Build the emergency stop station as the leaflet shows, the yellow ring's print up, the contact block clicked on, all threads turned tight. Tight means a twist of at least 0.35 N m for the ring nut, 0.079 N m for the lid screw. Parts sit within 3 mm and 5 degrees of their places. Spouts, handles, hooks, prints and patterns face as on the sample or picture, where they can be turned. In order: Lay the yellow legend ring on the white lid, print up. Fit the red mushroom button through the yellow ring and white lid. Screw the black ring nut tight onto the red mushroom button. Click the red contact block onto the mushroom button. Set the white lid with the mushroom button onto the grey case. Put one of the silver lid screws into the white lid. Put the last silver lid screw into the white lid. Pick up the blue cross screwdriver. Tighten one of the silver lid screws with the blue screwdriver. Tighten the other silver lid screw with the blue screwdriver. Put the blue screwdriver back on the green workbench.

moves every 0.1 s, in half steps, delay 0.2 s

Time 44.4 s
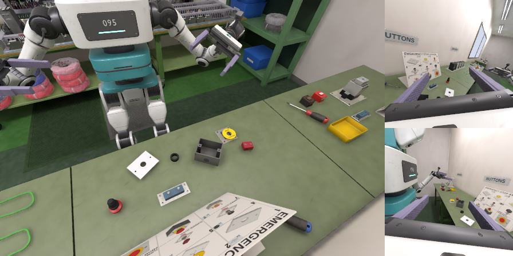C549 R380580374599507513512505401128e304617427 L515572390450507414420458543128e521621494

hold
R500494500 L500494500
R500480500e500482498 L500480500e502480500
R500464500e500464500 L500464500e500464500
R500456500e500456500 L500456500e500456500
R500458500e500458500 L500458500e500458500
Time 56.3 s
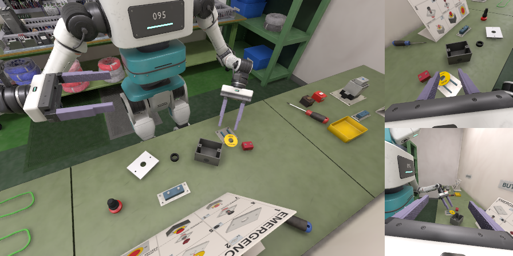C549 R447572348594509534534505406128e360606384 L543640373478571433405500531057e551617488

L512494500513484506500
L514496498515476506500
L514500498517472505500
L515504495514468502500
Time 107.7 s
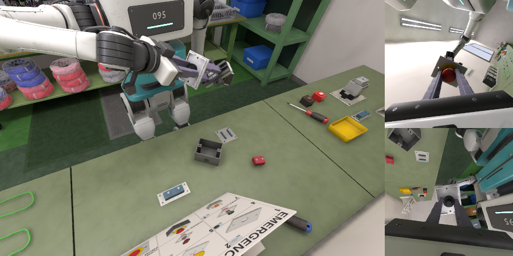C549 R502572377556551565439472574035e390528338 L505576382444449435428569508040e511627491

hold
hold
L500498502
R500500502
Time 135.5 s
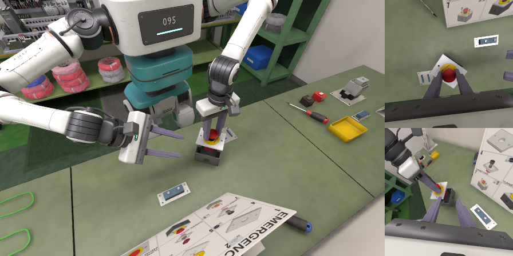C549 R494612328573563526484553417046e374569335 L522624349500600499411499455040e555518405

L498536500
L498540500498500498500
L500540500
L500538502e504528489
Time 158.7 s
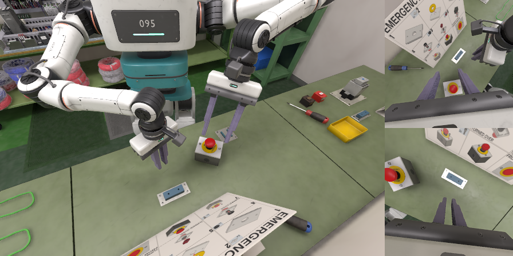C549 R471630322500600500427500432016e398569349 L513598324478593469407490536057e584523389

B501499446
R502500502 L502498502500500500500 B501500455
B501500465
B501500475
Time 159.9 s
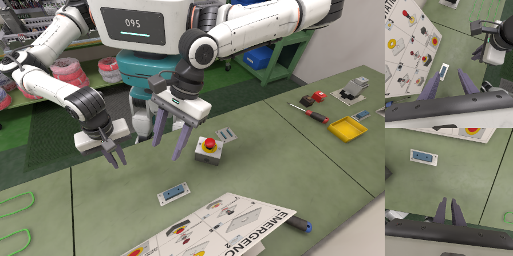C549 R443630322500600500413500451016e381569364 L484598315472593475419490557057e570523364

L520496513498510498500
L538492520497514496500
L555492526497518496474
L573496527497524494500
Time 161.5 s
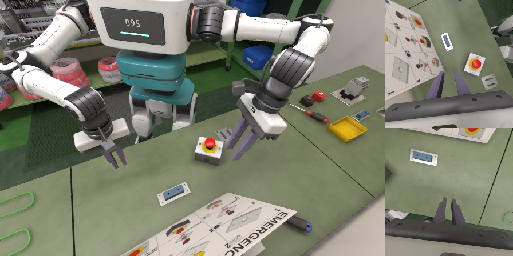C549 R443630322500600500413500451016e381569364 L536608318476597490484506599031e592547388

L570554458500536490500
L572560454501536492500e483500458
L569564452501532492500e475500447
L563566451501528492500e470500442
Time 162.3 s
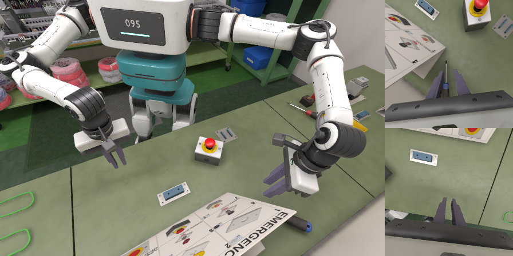C549 R443630322500600499413500451016e381569364 L565633299485599503533502594031e581547368

L519544477499510496500
L512534486500506498500
L505524493500504498500
L501512496
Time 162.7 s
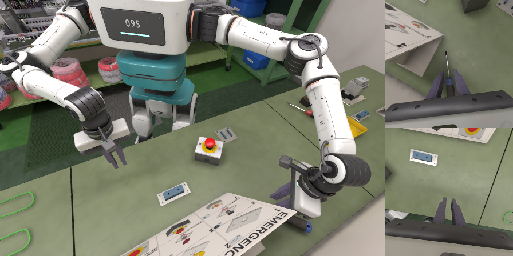C549 R443630322500600500413500451016e381569364 L570644293487599506542500591031e575552360

hold
L500500500
hold
L500502500
L498514500
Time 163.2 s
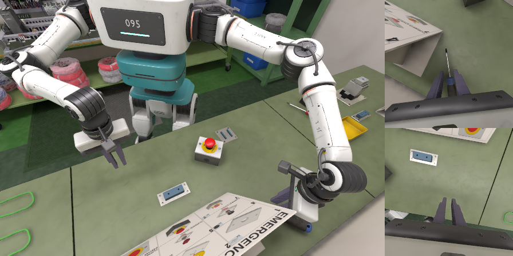C549 R443630322500600500413500451016e381569364 L571646293488599506543500590031e574553359

L498528500500502502500
L498534500
L496536501
L496530503
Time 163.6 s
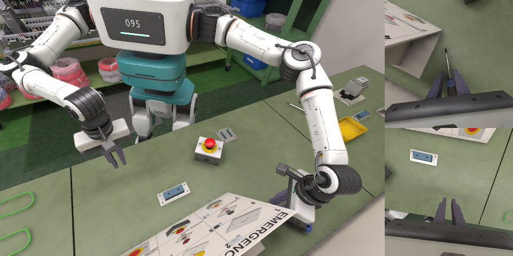C549 R443630322500600500413500451016e381569364 L570651293487599506544500590031e572556358

L498520500
L500510500
hold
hold
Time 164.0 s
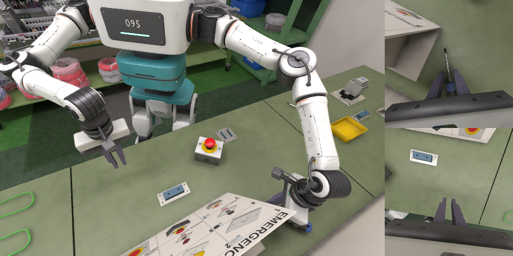C549 R443630322500600500413500451016e381569364 L570656293488599506544500590031e571558357

L500500500500500500468
hold
hold
hold
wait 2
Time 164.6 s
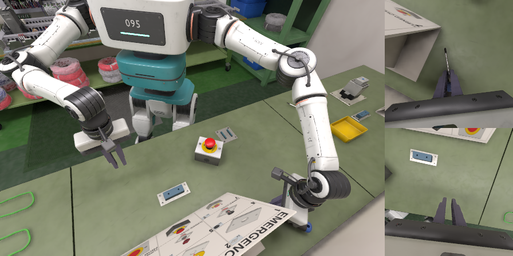C549 R443630322500600500413500451016e381569364 L570656293487599506544500590005e571558357

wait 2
L500484500
L500468500500498500500
R500496500498496498500 L503450504502496500500
R500490502493492497500 L508438511504492499500
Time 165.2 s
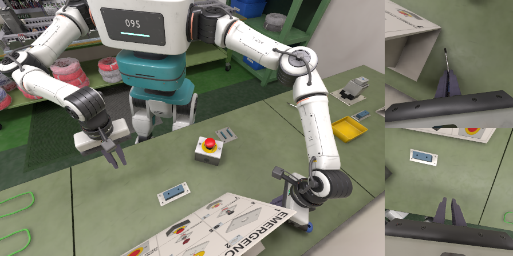C549 R443630322500600500413500451016e381569364 L570653293487599506543500590005e573556358

R499468504487486496500e486498502 L511432529508488499500e522462525
R497446509483478495500e463480508 L513432544514484498500
R498438512479472493500 L504438550516478497500
R498438512479472493540 L491448546517472495500
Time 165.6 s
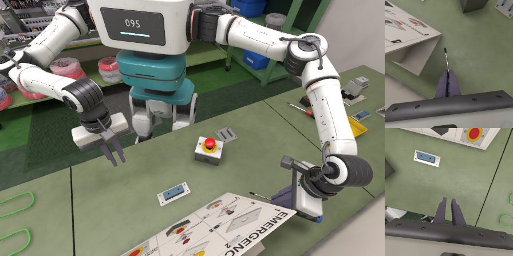C549 R443623323503600491418498442016e376567366 L572639299488599510535494594005e577549363

R498442511481472495540 L480456538517468495500
R497446509483474497540 L475462530515466495500
R499452508484476499540 L470466527515466493500
R499456508484478499540 L465468524515466493500
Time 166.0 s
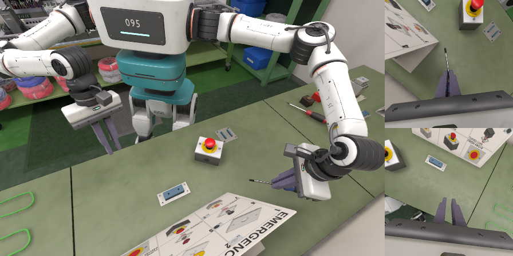C549 R442611325510597477432490427017e367562368 L569628307488597519512482598005e580545367

R499458508486478498519 L462472518513466494500
R499460506486480500500 L460474517513464492500
R499462506486480500500 L458474515513464492500
R499464508486480500500 L456474513513466492500
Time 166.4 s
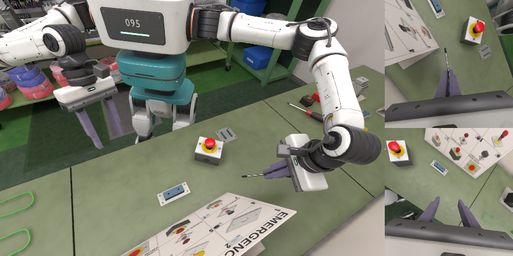C549 R442601327515593468445481419058e362559370 L561622312488596526484472595005e580543367

R499466508486482502500 L453474512513466492500
R499466506486484502500 L451476510513466490500
R499466506486484502500 L451476510513466490500
R499466506486484502500 L449476508511466492500
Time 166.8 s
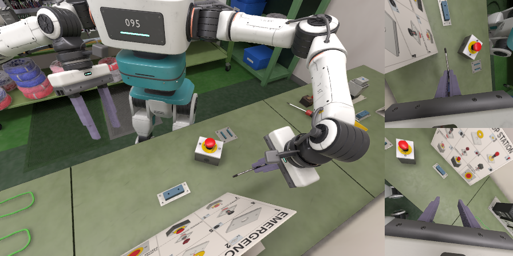C549 R442593329520589460457471415058e359556372 L551617314487594532459466584005e578540365

R499466508486484502500 L446476507511464492500
R499468508488484502500 L444476507513464490500
R499468506488484504500 L442476505513466490500
R499468506488484504500 L442476503513466490500
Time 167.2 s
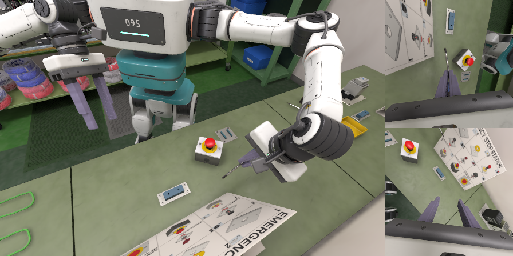C549 R442586331523585453468461413058e356553374 L539611316484592536436463567005e575538362

R499470506488486504500 L440478504513466490500e475480482
R499470506488486504500 L436478504511466490500
R499470508488486504500 L434476503511466490500
R499470508488488504500 L431476501513464490500
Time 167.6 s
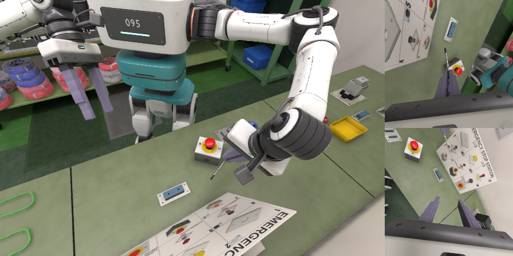C549 R441579332526582449479453414058e354550375 L525606317482590540418464545005e569534358

R499470506488488504500 L429476499513464490500
R499470506489488506500 L425476498513466490500
R499470506489488506500 L421476499511466492500
R499470506491488506500 L418476497511466492500e458480480
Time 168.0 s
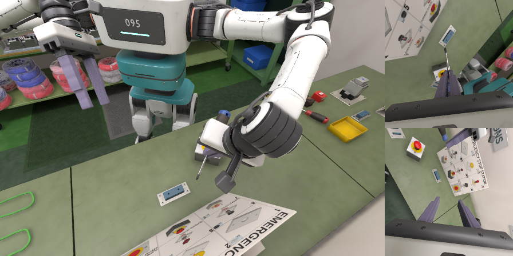C549 R441572334529578444489445417058e352547377 L510601317478588543407468518005e562531353

R499470506490490504500 L416474495511464492500
R499472506490490504500 L412474494513464492500
R501472506491490506500 L408474493513466492500
R501472506493490505500 L404474493511466492500
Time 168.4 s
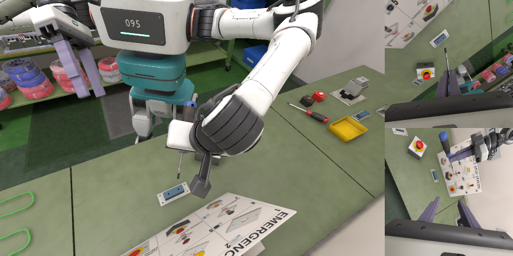C549 R441566335531574441498438421058e351544378 L491596316472586544404474490005e552528348

R501474504493492505500 L401474492511466494500
R501478504493492505500 L403474489511466494500
R502482502495492505500 L411478488510470496500e443486489
R502488498496494503500 L421482490508474497500e450488492
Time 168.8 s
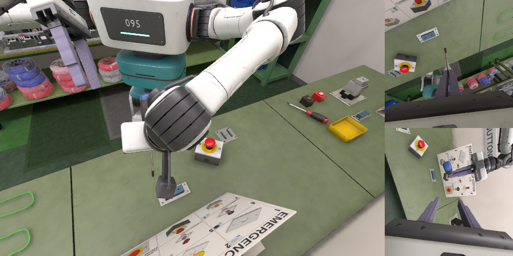C549 R441560336532572439506434425058e351541379 L470590315466583544408482464005e539526344

R503494495496496503500 L438484492506478497500
R503498495496496503500 L454488493506482497500
R505502493 L473492494506488499500
R505506493498498500500 L486496498504492499500
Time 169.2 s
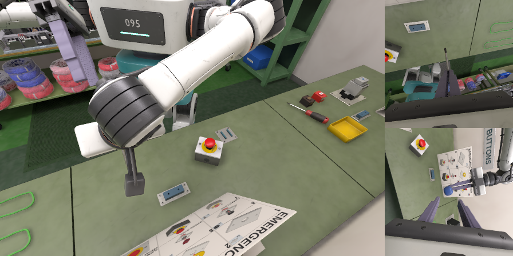C549 R442558335532571438511432428058e351540379 L456587313461582542415487448005e530524342

L494500501
L498500500500498500500
hold
hold
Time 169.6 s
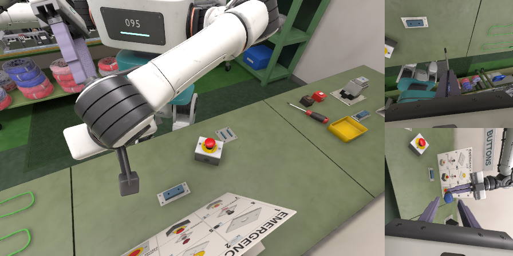C549 R443559334533571437511431428058e351541378 L454586312460582541418488445005e529524342

R505510491500500502500
R508520485
R512528476
R516534471500502502500
R517538469
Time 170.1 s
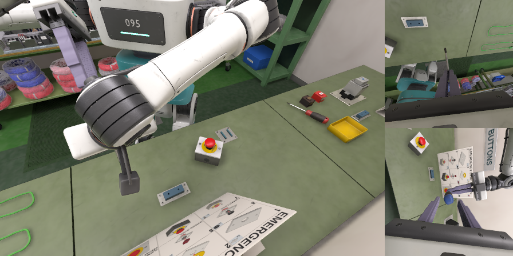C549 R444562332532571438512432428058e353543377 L454586312460582541418488445005e529524342

R518536471
R512530474
R509524478
R510518484
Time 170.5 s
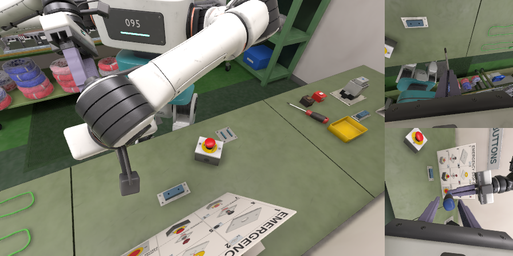C549 R447570325531572438512432428058e356547374 L454586312460582541418488445005e529524342

R506514489
hold
R500502498
R500500500500500500460
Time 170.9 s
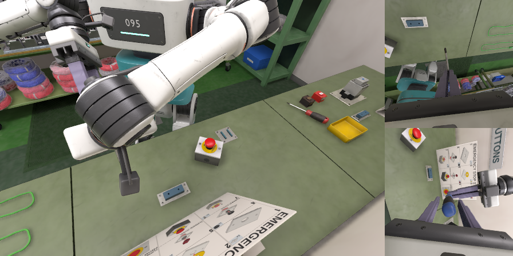C549 R449574322531572437512432428058e357549373 L454586312460582541418488445005e529524342

R500500500500500500460
R500500500500500500460
R500498500500500500460
R500500500500500500465
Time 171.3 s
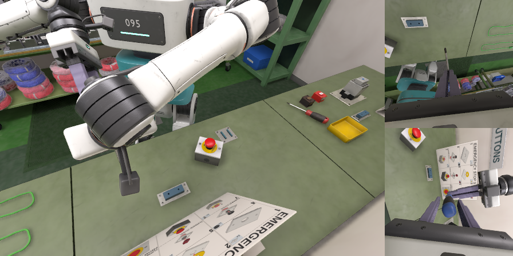C549 R449574322531572437512432428035e357549373 L454586312460582541418488445005e529524342

hold
hold
hold
L500500500500500500521
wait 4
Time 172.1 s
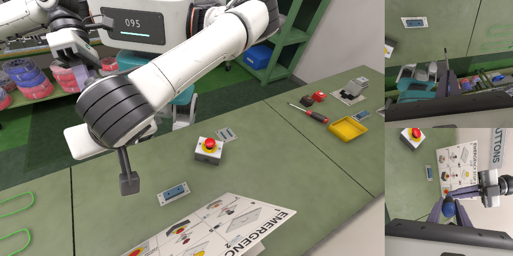C549 R449574322531572437512432428034e357549373 L454586312460582541418488445013e529524342

hold
L504494497
L509482490
L517470483498500500500
L527462479496500499500
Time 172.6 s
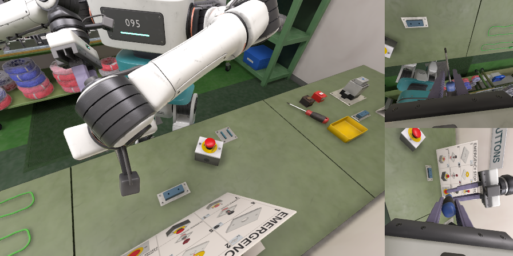C549 R449574322531572437512432428034e357549373 L454585312460582541418488445026e529524342

L536476482486502498500
L539506490473506498500
L542528497467508495500
L541536501467508495500
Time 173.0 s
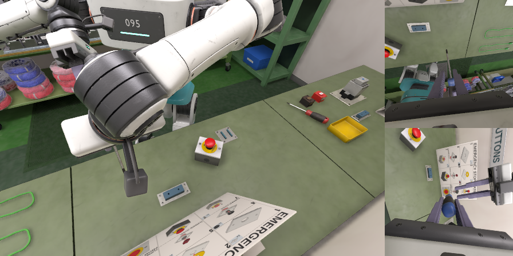C549 R449574322531572437512432428034e357549373 L460580308461585535417484447026e534520345

L535536502467510495500
L531536503471510497500
L529534503477508496500
L527532504481508497500e539508514
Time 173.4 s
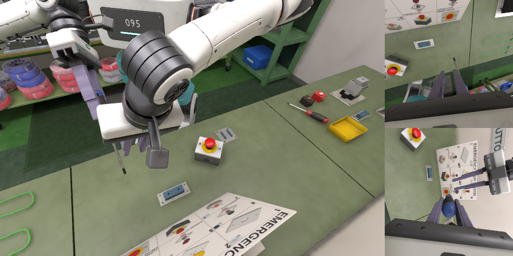C549 R449574322531572437512432428034e357549373 L469588308465593515413474458026e547516351

L523528502485506496500e532512511
L516522501489504498500
L510512500494502499500
hold
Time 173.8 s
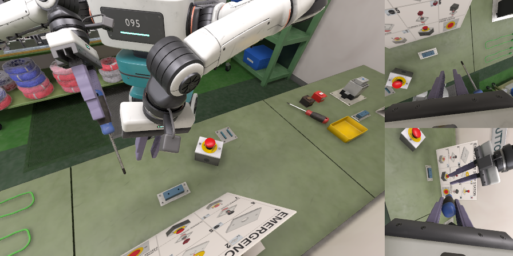C549 R449574322531572437512432428034e357549373 L474594309468595504410471466026e553518353

L500502502
hold
hold
B500500503
B500500511
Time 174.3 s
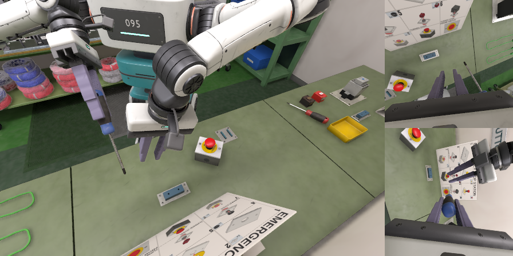C549 R449574322531572437512432428034e357549373 L475595309468595503410471467026e554518354

B499500522
L504500499 B499500534
R502498502 B499500545
B499500554
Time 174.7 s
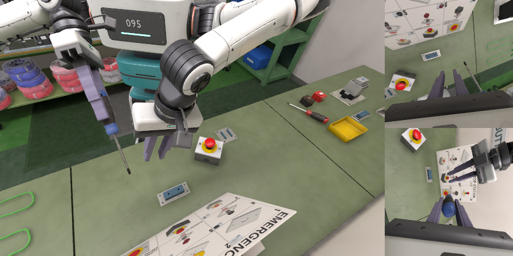C549 R454574322534572439515432428034e361549367 L481595310468595501412471463026e559518360

R502500500 B499500562
B498500568
R502500502 L502500502 B498500573
B498500576
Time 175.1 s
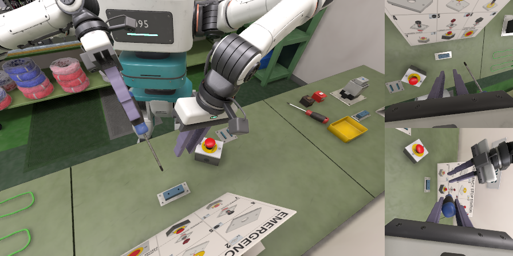C549 R475574323544572446528432432034e376549350 L503595315468595496420471448026e572518379

B498500578
B498500577
R500498500 B499499574
B499499569
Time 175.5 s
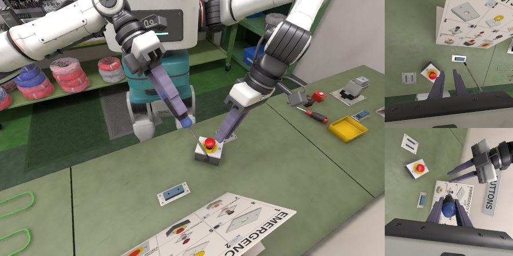C549 R501574330555572457543432440034e400549333 L531595329470595488434471431026e583518408

B499500563
B498500555
L500500500 B499500546
R498500498 L498500498 B499500536
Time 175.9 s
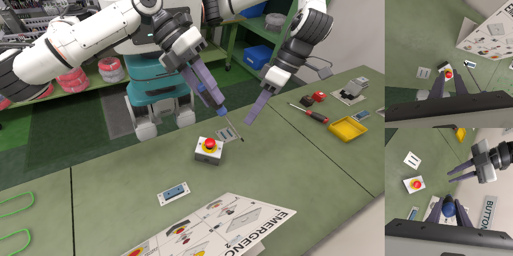C549 R523574341563572470554432450034e421549324 L551595346473595483449471419026e586518433

B500500525
R498500498 L498500498 B500500513
hold
hold
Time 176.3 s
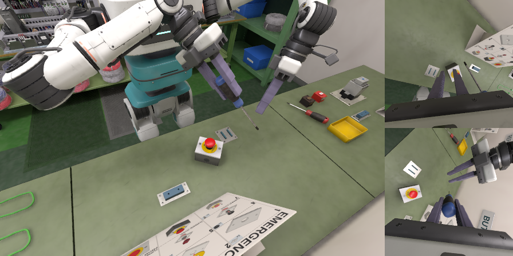C549 R532574347565572476558432456034e430549321 L560595356475595480458471414026e586518443

hold
R500500500
L500500500
hold
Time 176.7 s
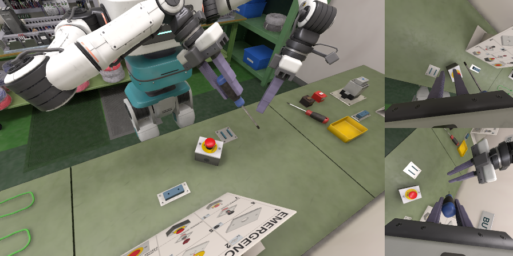C549 R532574347566572476558432456034e430549321 L560595356475595480458471414026e586518442

hold
L498506500498504498500
L494512503493510497500
L487524506491514495500
L479534509489518496500
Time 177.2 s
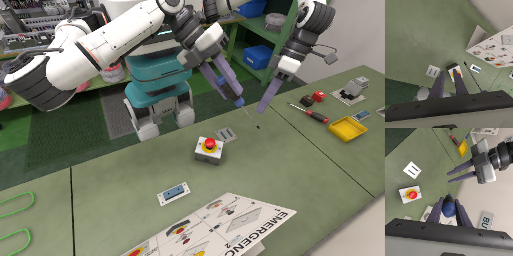C549 R532574347566572476558432456034e430549321 L559597356475595479454470416026e587518443

L475542508487524492500
L471546509482528491540e516532514
L471544509482530491540e519536515
L471540507482530489540
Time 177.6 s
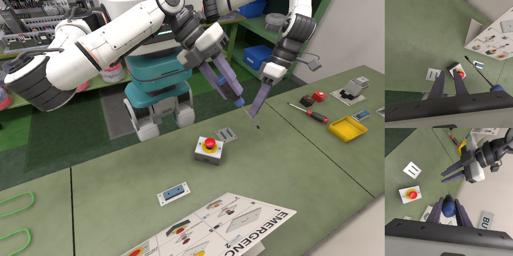C549 R532574347566572476558432456034e430549321 L554605358477594473439465429026e589523446

L470536505482530487540
L470534505482530487540
L474532502482530487540e511526506
L474532502482530487540e511530502
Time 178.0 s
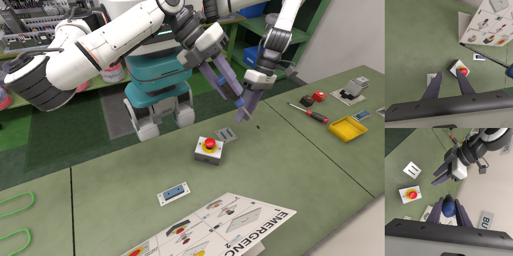C549 R532574347566572476558432456034e430549321 L547614359478591466421463451066e591527447

L474530502481530485540
L472528503483530484525
L470528501483530484500e507528495
L472528501483530483500e507534493
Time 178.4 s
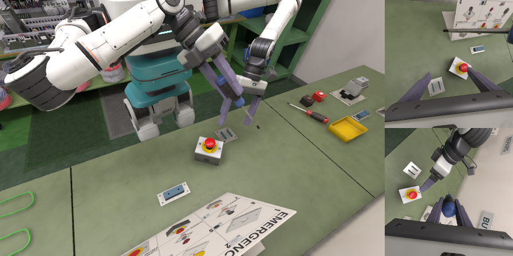C549 R532574347566572476558432456034e430549321 L541620359480589458409467475123e592531446

L471528499483528483500
L469526497483528483500
L467528497483528483500
L467530497485526482500
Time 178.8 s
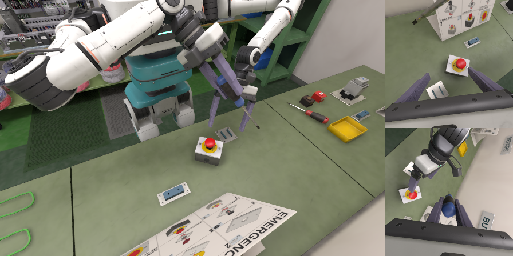C549 R532574347566572476558432456034e430549321 L535626359481585451402479500123e593537443

L469528495487522482500
L470526493487520484500
L472526490490516487500
L476526490492514491500
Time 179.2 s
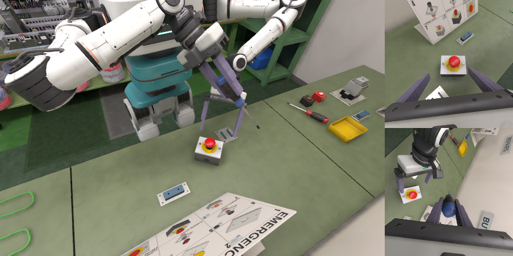C549 R532574347566572476558432456034e430549321 L528633358483582446402493519123e592544436

L484524488493510493500
L490520491495506495500
hold
L500502498
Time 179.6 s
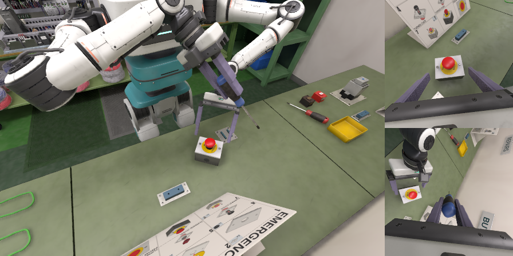C549 R532574347566572476558432456034e430549321 L524638356484581443404500527123e591550432

L500500500
hold
L500504500
L499514496
L498524490
